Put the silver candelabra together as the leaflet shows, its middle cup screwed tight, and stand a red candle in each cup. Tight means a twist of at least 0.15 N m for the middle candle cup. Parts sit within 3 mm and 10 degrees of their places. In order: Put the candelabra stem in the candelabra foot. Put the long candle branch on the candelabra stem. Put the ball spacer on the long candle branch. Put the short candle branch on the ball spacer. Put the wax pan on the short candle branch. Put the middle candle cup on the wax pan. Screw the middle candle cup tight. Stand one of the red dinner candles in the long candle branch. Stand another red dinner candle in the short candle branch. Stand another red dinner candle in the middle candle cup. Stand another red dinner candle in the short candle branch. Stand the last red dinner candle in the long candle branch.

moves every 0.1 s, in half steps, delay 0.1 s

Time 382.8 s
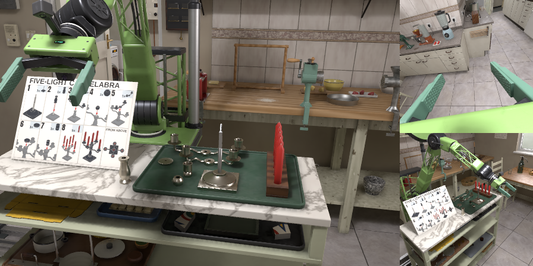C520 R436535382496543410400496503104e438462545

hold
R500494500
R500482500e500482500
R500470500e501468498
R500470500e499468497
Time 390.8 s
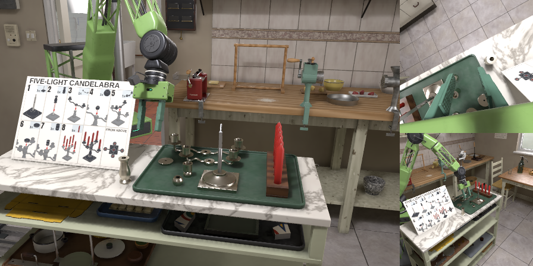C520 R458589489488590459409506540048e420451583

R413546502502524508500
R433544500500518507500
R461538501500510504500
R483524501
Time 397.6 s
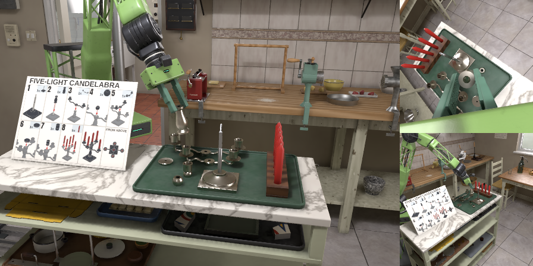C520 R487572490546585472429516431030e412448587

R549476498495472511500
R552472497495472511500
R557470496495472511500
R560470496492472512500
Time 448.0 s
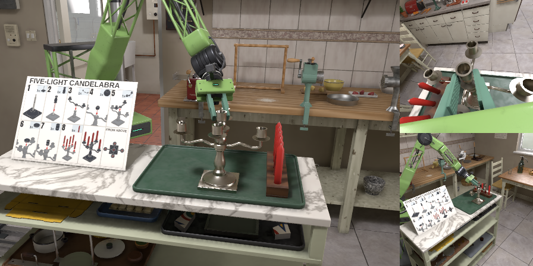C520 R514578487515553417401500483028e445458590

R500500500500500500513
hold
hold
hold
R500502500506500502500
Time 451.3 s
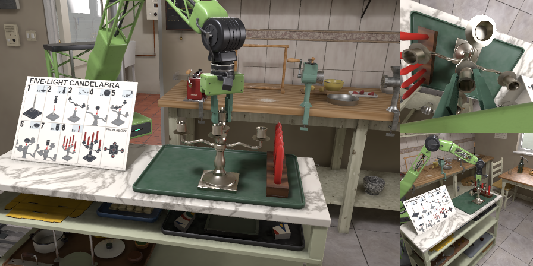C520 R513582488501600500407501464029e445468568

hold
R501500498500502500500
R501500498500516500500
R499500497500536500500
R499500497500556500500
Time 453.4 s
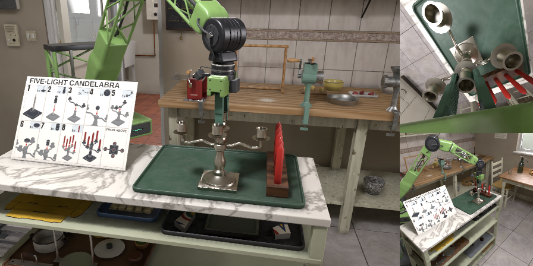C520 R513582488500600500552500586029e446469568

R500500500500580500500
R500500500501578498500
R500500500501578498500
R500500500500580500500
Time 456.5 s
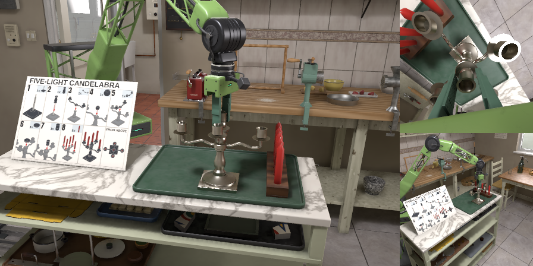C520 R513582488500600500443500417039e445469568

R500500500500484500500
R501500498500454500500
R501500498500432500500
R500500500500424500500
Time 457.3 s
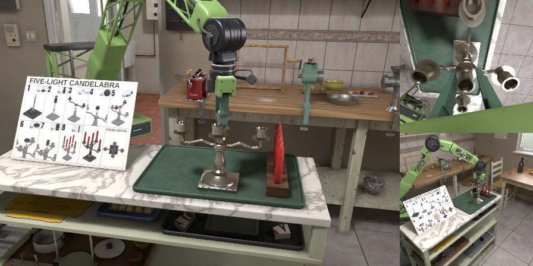C520 R513582488500600500524500403039e446469567

R500500500500424500500
R500500500500422500500
R500500500500422500500
R500500500500422500500
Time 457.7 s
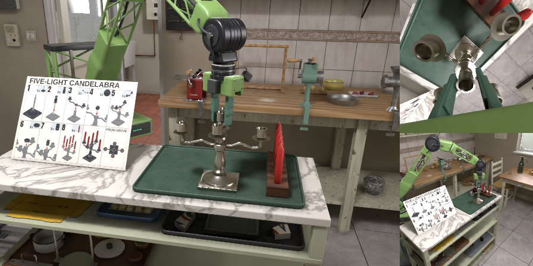C520 R513582488500600500575500434039e446469567

R500500500500422500500
R500500500500422500500
R500500500500424500500
R500500500500424500500
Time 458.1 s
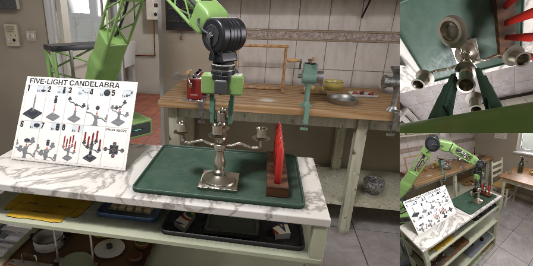C520 R513582488500600500599500488039e446469568

R500500500500422500500
R500500500500422500500
R500500500500422500500
R500500500500422500500
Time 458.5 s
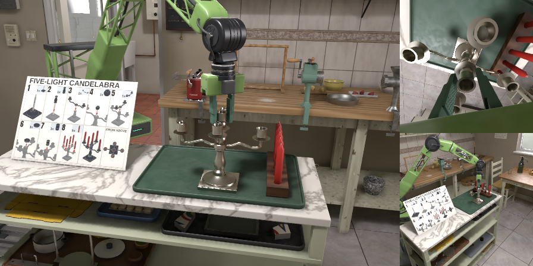C520 R513582488500600500589500546039e446469568

R500500500500422500500
R500500500500424500500
R500500500500424500500
R500500500500422500500
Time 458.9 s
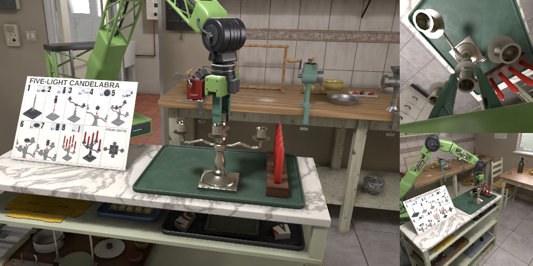C520 R513582488500600500540500592039e445469568

R500500500500422500500
R500500500500422500500
R500500500500422500500
R500500500500422500500
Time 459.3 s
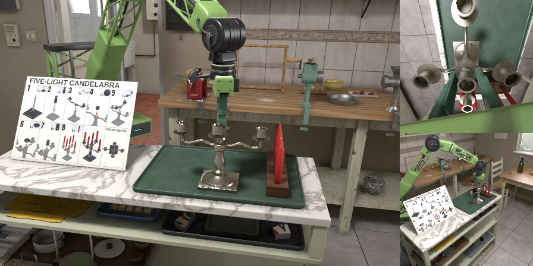C520 R513582488500600500488500599039e445469567

R500500500500422500500
R500500500500424500500
R500500500500424500500
R500500500500422500500
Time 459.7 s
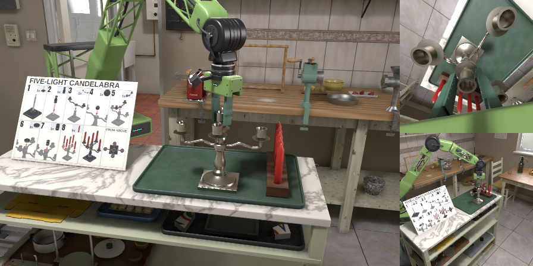C520 R513582488500600500428500570039e446469567

R500500500500422500500
R500500500500422500500
R500500500500422500500
R500500500500422500500
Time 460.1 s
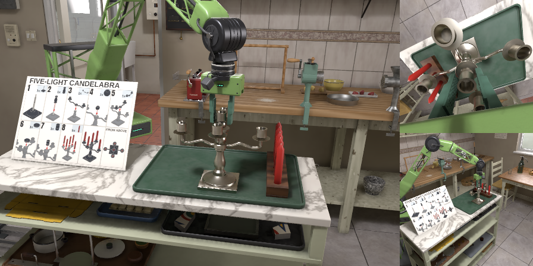C520 R513582488500600500401500516039e446469567

R500500500500424500500
R500500500500424500500
R500500500500434500500
R500500500500466500500
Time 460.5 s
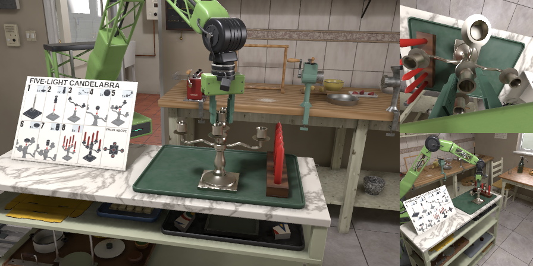C520 R513582488500600500406500466039e446469567

hold
R500500500500500500500
hold
R500500500500500500481
hold
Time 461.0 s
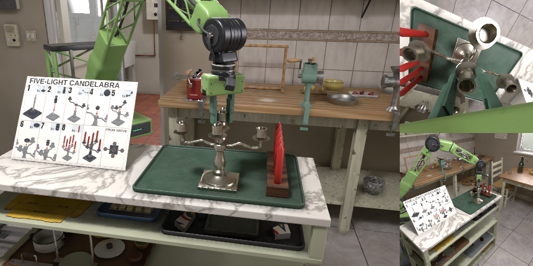C520 R513582488500600500409500458039e446469567

hold
hold
hold
hold
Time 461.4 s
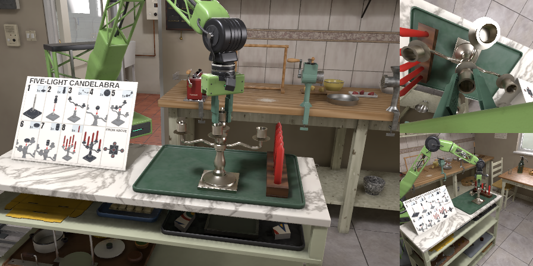C520 R513582488500600500409500457029e446469567

R500500500500506500500
R500500500500520500500
R500502500500538500500
R500502500500558500500
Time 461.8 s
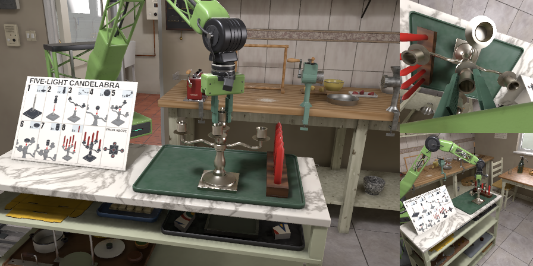C520 R513582488500600500405500468029e446469567

R500502500500570500500
R500502500500576500500
R500502500500576500500
R500502500500576500500
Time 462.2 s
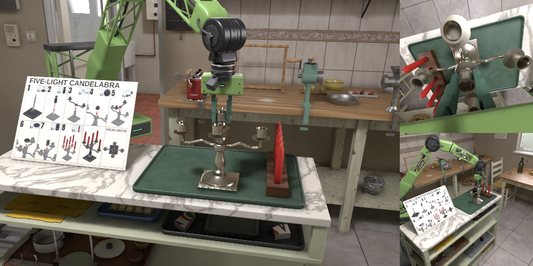C520 R513582488500600500402500522029e446469567

R500502500500576500500
R502500501500576500500
R502500501500576500500
R502500501500576500500
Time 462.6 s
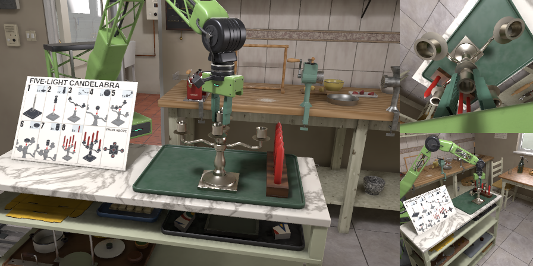C520 R513582488500600500431500572029e445469567

R501500498500576500500
R501500498500574500500
R503500499500574500500
R503500499500576500500
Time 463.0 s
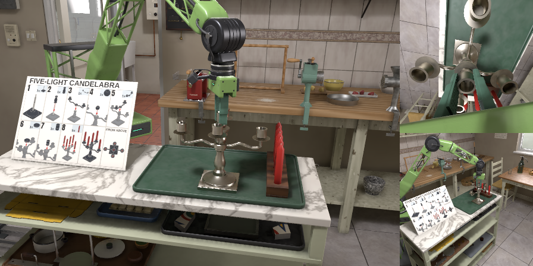C520 R513582488500600500482500598029e445469567

R503500499500576500500
R501500498500576500500
R501500498500576500500
R501500498500576500500
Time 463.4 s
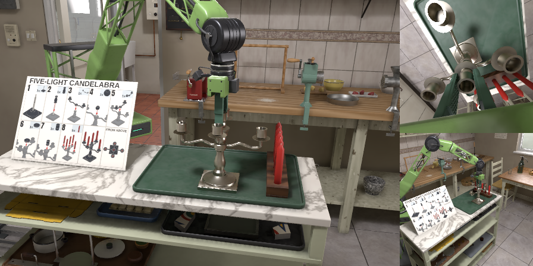C520 R513582488500600500547500588029e445468568

R501500498500576500500
R502500497500576500500
R502500497502576501500
R502500497500576500500
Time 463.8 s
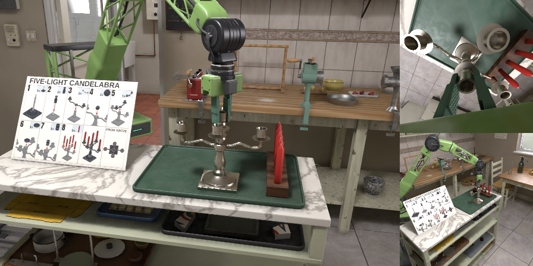C520 R513582488500600500584500554029e445468568

R501500498500574500500
R501500498500574500500
R499500497502576501500
R499500497502576501500
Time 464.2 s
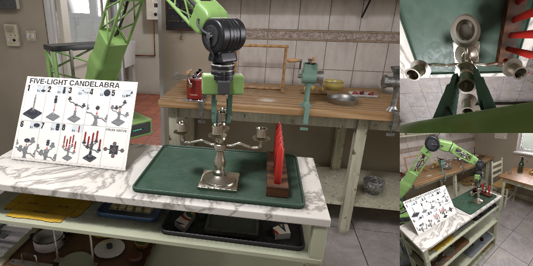C520 R513582489500600500600500491029e445469568

R499500497500576500500
R499500497500576500500
R499500497500576500500
R499500497500576500500
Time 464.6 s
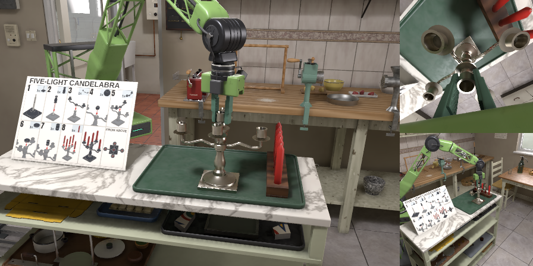C520 R513582488500600500582500443029e446469568

R499500497500576500500
R499500497500576500500
R498500499500576500500
R498500499500576500500
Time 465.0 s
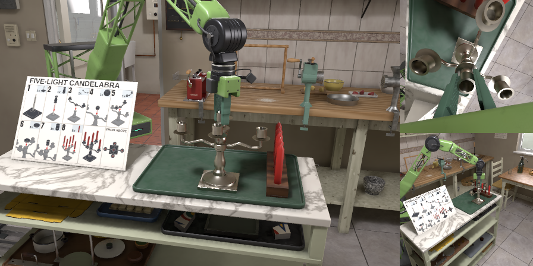C520 R514582488500600500529500404029e446469568

R498500499500576500500
R498500499500576500500
R498500499500574500500
R498500499500574500500
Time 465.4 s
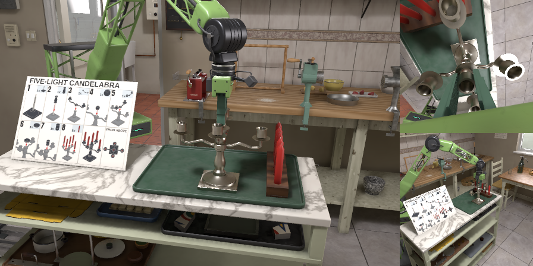C520 R514582488500600500478500402029e446469567

R498500499500564500500
R498500499500534500500
hold
hold
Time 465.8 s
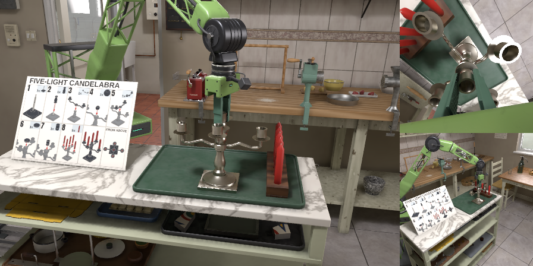C520 R514582488500600500444500417029e446469567

R497500501500500500510
hold
hold
hold
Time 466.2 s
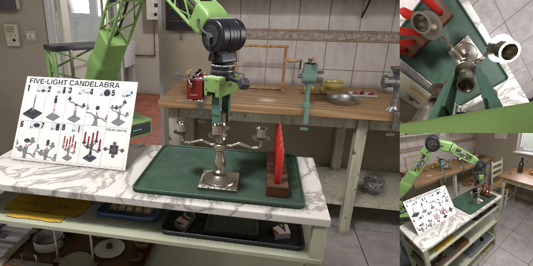C520 R513582488500600500444500417039e446469567

R503500499500496500500
R500500500500472500500
R500500500500442500500
R500498500500426500500
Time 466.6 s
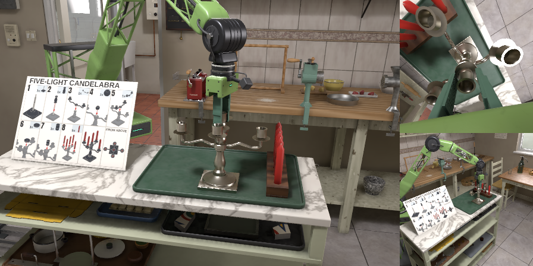C520 R513582488500600500464500407039e446469567

R500500500500422500500
R500500500501422498500
R500500500501422498500
R500500500500422500500
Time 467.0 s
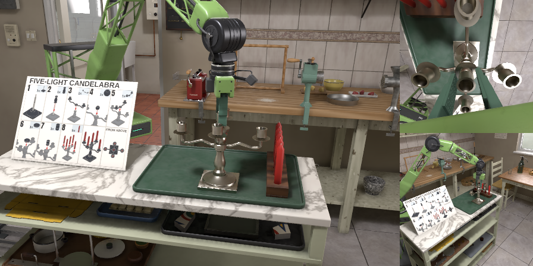C520 R513582488500600500516500401039e445469567

R500500500500422500500
R500500500500424500500
R500500500500424500500
R500500500500422500500
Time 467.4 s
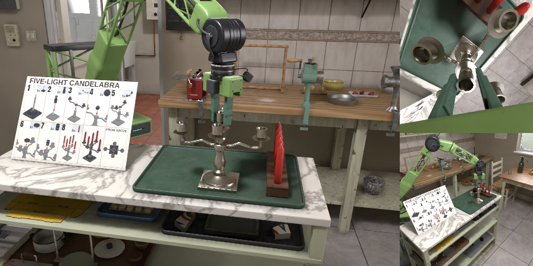C520 R513582488500600500575500433039e446469567

R500500500500422500500
R500500500500422500500
R500500500500422500500
R500500500500422500500
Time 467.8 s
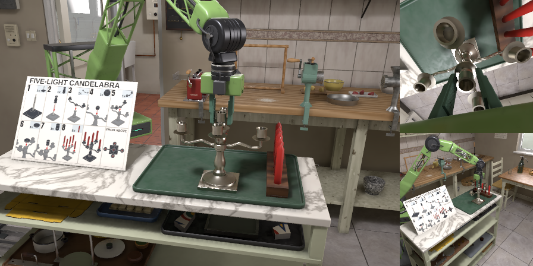C520 R513582488500600500598500481039e446469567

R500500500500424500500
R500500500500424500500
R500500500500422500500
R500500500500422500500
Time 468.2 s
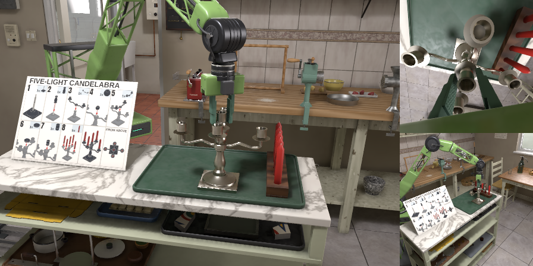C520 R513582488500600500592500539039e446469567

R500500500500422500500
R500500500500422500500
R500500500500422500500
R500500500500424500500
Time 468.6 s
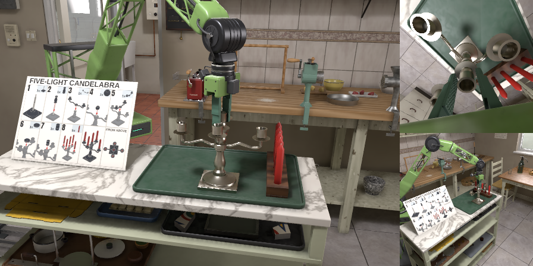C520 R513582488500600500546500589039e446469567

R500500500500424500500
R500500500500422500500
R500500500500422500500
R500500500500422500500
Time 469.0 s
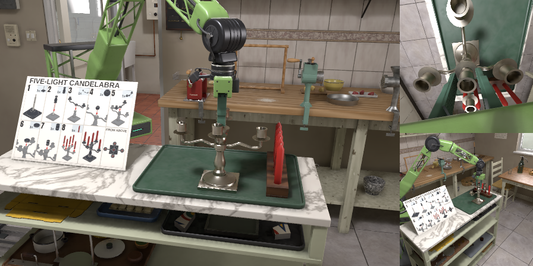C520 R513582488500600500495500600039e446469567

R500500500500422500500
R500500500500422500500
R500500500500424500500
R500500500500424500500
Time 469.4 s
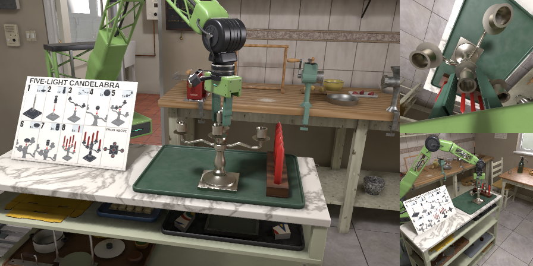C520 R513582488500600500434500575039e446469567

R500500500500422500500
R500500500500422500500
R500500500500422500500
R500500500500422500500
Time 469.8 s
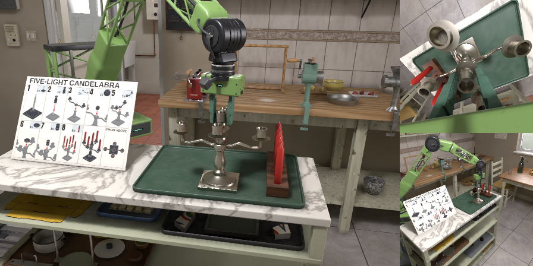C520 R513582488500600500405500531039e446469567

R500500500500424500500
R500500500500424500500
R500500500500424500500
R500500500500448500500
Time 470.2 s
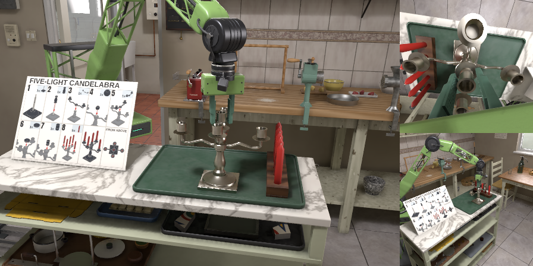C520 R513582488500600500404500472039e446469567

hold
hold
R500500500501500498481
hold
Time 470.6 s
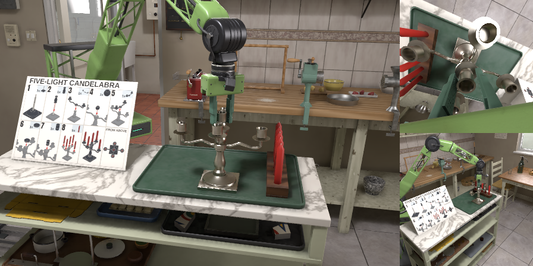C520 R513582488500600500410500457039e446469567

hold
hold
hold
hold
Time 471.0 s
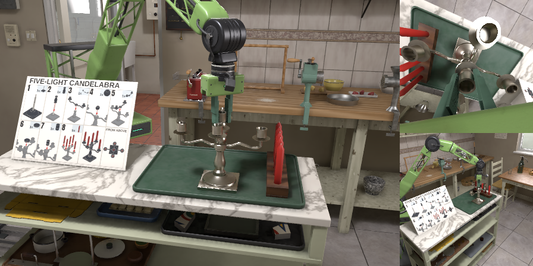C520 R513582488500600500410500457029e446469567

R500498500500502500500
R500500500500514500500
R500500500500528500500
R500500500500548500500
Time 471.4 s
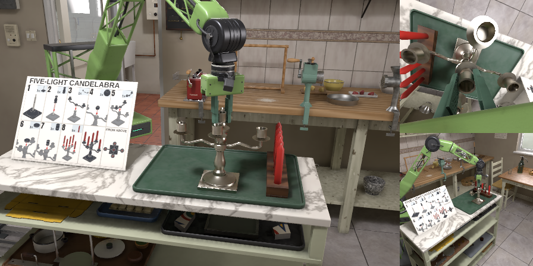C520 R513582488500600500405500468029e446469567

R500500500500566500500
R500500500500574500500
R500500500500576500500
R500500500500576500500
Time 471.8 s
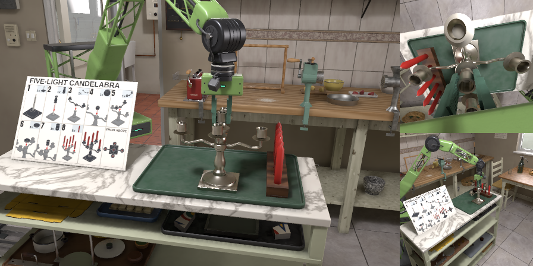C520 R513582488500600500401500514029e445469567

R500500500500576500500
R500500500500576500500
R500500500500576500500
R500500500502574501500
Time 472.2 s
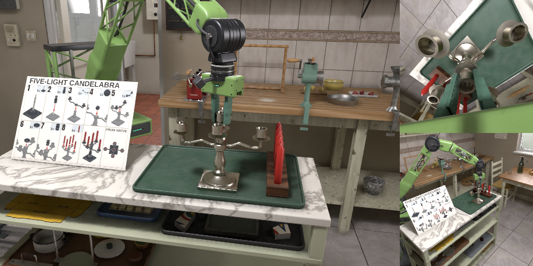C520 R513582488500600500426500567029e445469567

R500500500502574501500
R500500500500576500500
R502500501502576501500
R502500501502576501500
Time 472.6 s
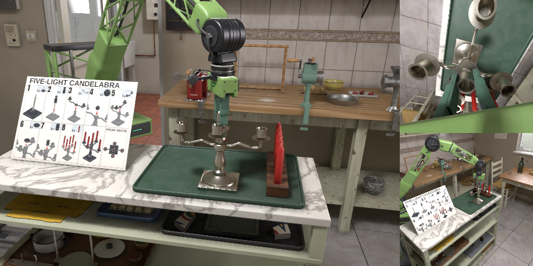C520 R513582488500600500475500597029e445469568

R501500498500576500500
R501500498500576500500
R501500498500576500500
R501500498500576500500
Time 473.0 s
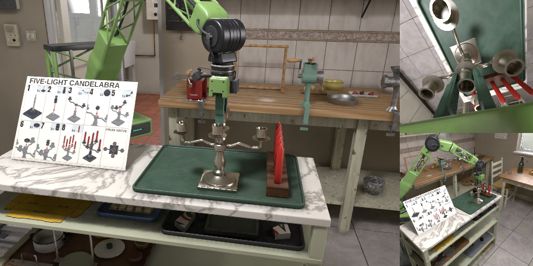C520 R513582488500600500534500594029e445469568

R501500498500576500500
R501500498500576500500
R501500498500576500500
R501500498500576500500
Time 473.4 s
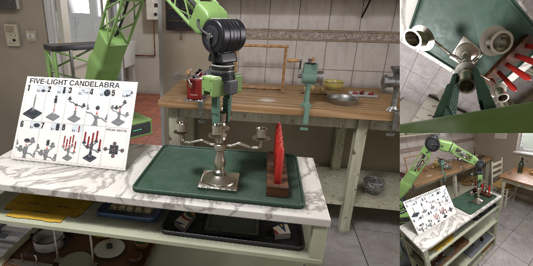C520 R513582488500600500580500559029e446469568

R501500498500576500500
R501500498500574500500
R501500498501574498500
R501500498501576498500
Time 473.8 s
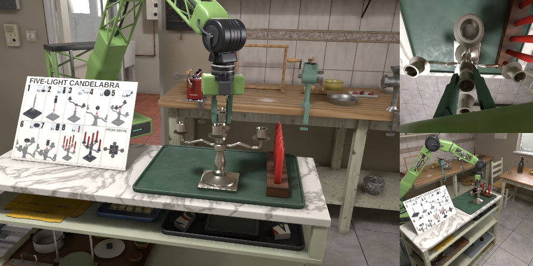C520 R513582488500600500600500505029e446469568

R499500497500576500500
R499500497500576500500
R499500497500576500500
R499500497500576500500
